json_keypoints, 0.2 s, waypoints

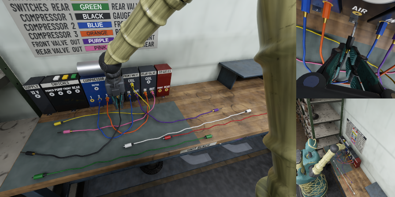R 635 114 77, 8 1 -100, 16 -99 0, 13. Head -4 39. Camera 137 -6 500, 78 -5 -62, -7 -100 0
{"arm": {"points": [624.6, 112.6, 196.7, 632.0, 130.7, 77.2, 637.5, 98.0, 77.2]}, "head": [-0.066, 0.673]}

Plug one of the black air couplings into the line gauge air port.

{"arm": {"points": [627.4, 112.9, 180.7, 636.2, 124.5, 61.2, 639.5, 104.8, 61.2]}}
